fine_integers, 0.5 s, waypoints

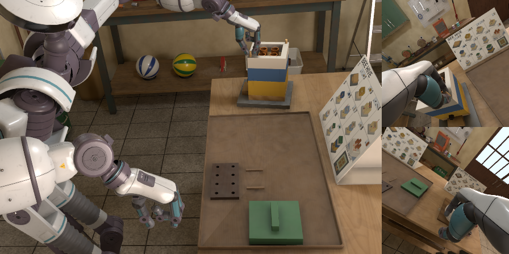R 396 -499 281, -1 0 -100, 99 -13 -1, 21, tips 21 29 153, 23 86 155, 9 55 93. L 740 417 252, 6 -3 -100, -99 9 -6, 0, tips 22 -46 153, 24 -71 155, 8 -56 78. Base. Camera 516 -1236 1054, -3 82 -57, 99 -4 -10
39599,-49873,28100,-23562,-20738,136,2079,2081,2939,15305,2262,8635,15456,892,5481,9291,73958,41667,25220,-20965,23034,-914,0,2203,-4597,15303,2427,-7093,15450,847,-5621,7825,0,0,0

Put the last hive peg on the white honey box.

39599,-49876,28099,-23562,-20737,135,2057,2094,2911,15307,2258,8624,15452,889,5487,9308,73957,41658,24564,-20968,23030,-921,0,2365,-5354,15099,2548,-6353,15242,846,-5620,7809,18,1,-5
